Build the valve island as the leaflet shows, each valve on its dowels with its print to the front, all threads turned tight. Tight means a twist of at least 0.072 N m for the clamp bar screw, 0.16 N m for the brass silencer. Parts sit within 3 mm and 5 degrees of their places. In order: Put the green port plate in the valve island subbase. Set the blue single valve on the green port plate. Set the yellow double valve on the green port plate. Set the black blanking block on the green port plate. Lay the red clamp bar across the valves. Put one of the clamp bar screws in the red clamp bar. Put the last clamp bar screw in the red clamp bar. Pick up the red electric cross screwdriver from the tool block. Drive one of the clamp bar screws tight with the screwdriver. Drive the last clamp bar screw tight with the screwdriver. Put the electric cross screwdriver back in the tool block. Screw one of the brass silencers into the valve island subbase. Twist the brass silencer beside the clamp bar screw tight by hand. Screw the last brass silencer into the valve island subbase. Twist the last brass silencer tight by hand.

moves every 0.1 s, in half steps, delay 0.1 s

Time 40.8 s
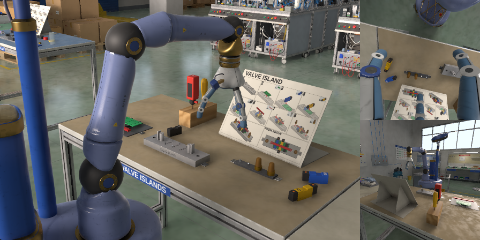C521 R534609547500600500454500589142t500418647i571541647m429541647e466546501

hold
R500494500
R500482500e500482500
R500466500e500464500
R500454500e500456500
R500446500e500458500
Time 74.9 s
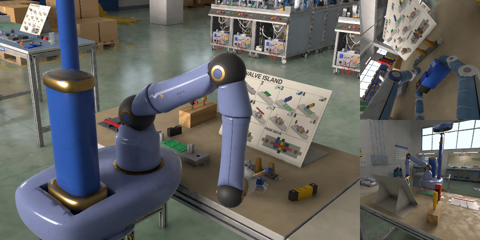C521 R555663554535521591493598480060t500494646i548525647m452525648e529569510

R500500500500500500500
hold
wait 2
R500500500
R500504500
R500506500
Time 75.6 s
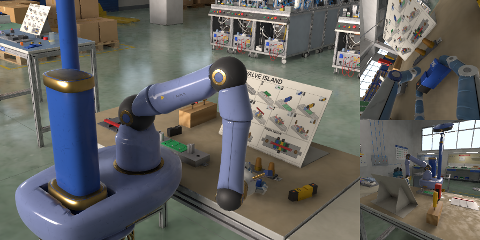C521 R555663554535521591493598480060t500494646i548525647m452525648e529569510

R500504500
R500504500
R500506500
R500506500
R499504501
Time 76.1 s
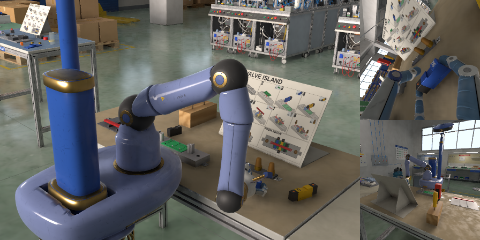C521 R555665554535521591493598480060t500494646i548525647m452525648e530571510

R499504501
R500504500
R501504499
R500506500
R500506500
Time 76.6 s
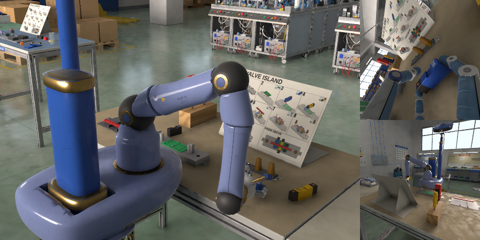C521 R555666554535521591493598480060t500494646i548525647m452525648e531572509

R500498500
hold
hold
hold
hold
hold
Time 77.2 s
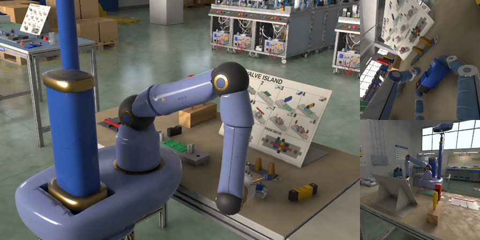C521 R555666554535521591493598480060t500494646i548525647m452525648e530572509

Rt500495500i507504500m494503500
Rt500496499i509505499m491505499
Rt500496499i509505499
Rt500496499i508505499m492506499
Rt500496499i505504500
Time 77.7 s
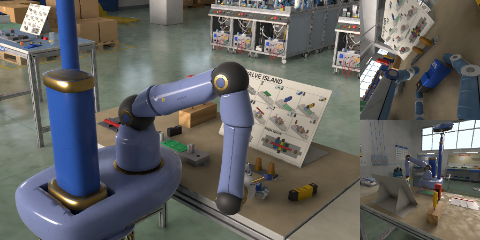C521 R555666554535521591493598480077t500489645i557530647m443530647e530572509

Rt500495500i503504500m497504500
Rt500493501i503503500m497503500
Rt500492501i503503500m497503500
Rt500492501i503503500m497503500
Rt500492501
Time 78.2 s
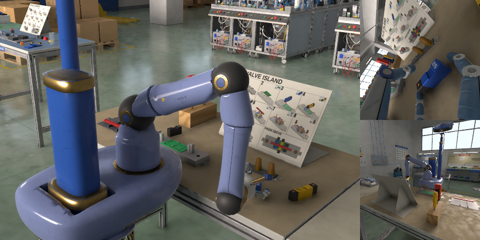C521 R555666554535521591493598480093t500479645i562536647m438535647e530572509

Rt500491501
Rt500491501
R500498500t500485498i498499500m502499500
R500484500t500491495i494496500m507496500
R500468500i491494500m510494500
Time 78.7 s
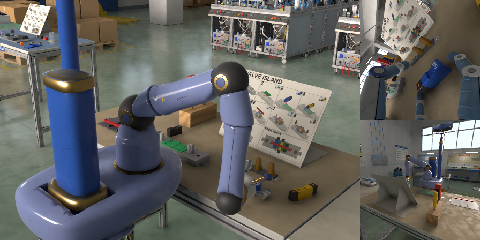C521 R555665554535521591493598480103t500462644i561535647m439535647e530570510

R499462501497500503500t500500495i491494500m509495500
R500464503491500503500t500501497i490494500m509495500
R503472506482500507500i490495500m510494500
R504478507472500511500t500501499i490495500m510494500
R504482507467500512500i490494500m510494500
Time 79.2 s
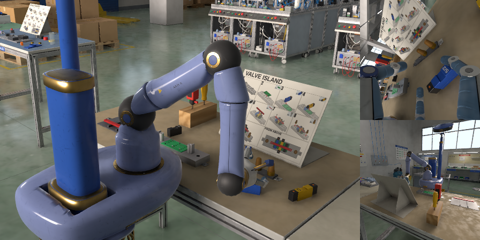C521 R555657555534536587487593467079t500463639i546527647m454526647e524555519

R504484507466500514500i490494497m510494497
R504484507466500514500t500499501i490494493m510494492
R506484509466500514500t500500501i498499500m502499500
R506484509466500514500t500506498i495497501m505497501
R506486509466500514500t500501499i497498496m503499496
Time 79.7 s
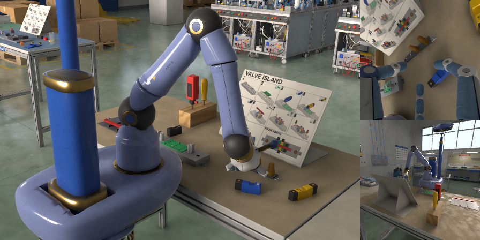C521 R556654556528565571477576439063t500464639i536521645m464521645e512539536

R503490506466500514500t500501501i493496496m507496496
R503494503466500514500t500503501i490494495m510494495
R501498499464500515500t500497501i501501498m499501498
R501502496466500514500t500498501i501500499m499500499
R501506496466500514500t500502499i497498498m503498498
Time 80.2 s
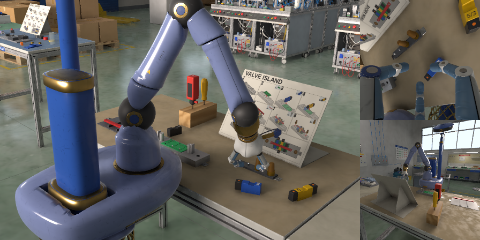C521 R557653556517587546468549419053t500464640i529517639m471517639e502532547

R501506496466500514500t500499500i502501500m498501500
R503506497466500514500t500498499i503502500m497502500
R501506496464500515500i505503500m495503500
R501506496466500514500
R500508497467500512500
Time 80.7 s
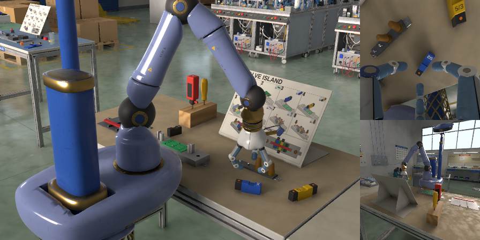C521 R557655554506599515464516408057t500463639i532518639m468518639e501532558

R500506497473500510500t500501499
R500504497480500508500
hold
R500502500t500499500
hold
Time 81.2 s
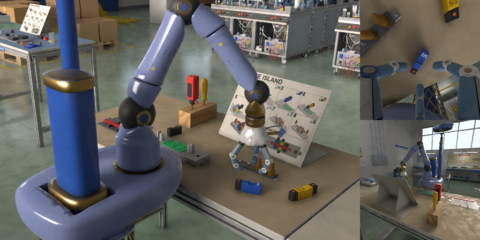C521 R557656553500600501464501407058t500463638i532518639m468518638e502533564

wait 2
R499514499
R500528497
R503538497499500501500
R501542496
R500538497
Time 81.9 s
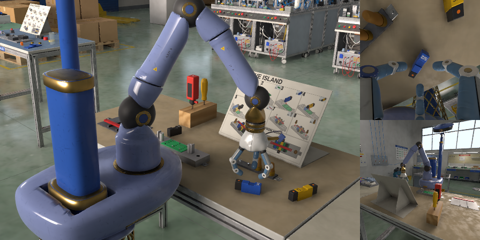C521 R557663552499600500464500407058t500463638i532518639m468518638e509537565

R500532500499500499500
R500526500
R499522501
R500512500
hold
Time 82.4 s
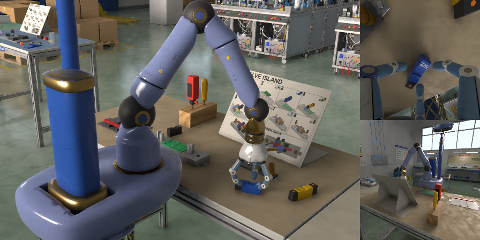C521 R557671552500600499464499407058t500463638i532518639m468518638e514540566

hold
Rt500501504i497498502m503498502
Rt500502504
Rt500502504i497498502m503498502
Rt500502504i497498502m503498502
Rt500502504i497498502m503498502
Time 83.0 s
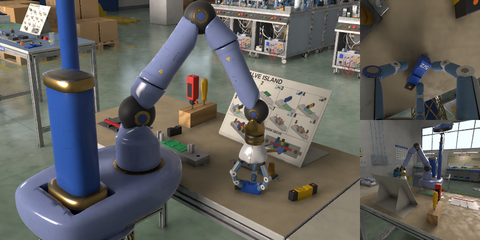C521 R557671552500600500464499407053t500464643i530517641m471517641e514540566

Rt500502503i497498501m503498501
Rt500502503i496498501m504498501
Rt500502503i496498501m504498501
Rt500503502
Rt500504502i497498501m503498501
